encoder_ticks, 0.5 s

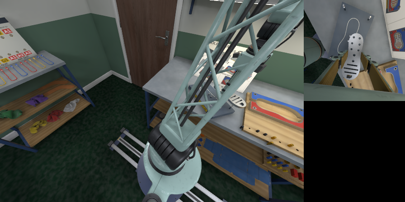R joints 106 15 127 -2 38 -76, -121 -514 134, -2 0 -100, -48 -88 1, 56. Torso joints 21. Base. Camera 23 147 595, 36 -52 -77, -83 -56 0
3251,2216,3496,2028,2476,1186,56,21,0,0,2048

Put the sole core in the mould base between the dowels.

3160,2225,3516,2048,2452,1357,47,21,0,0,2048
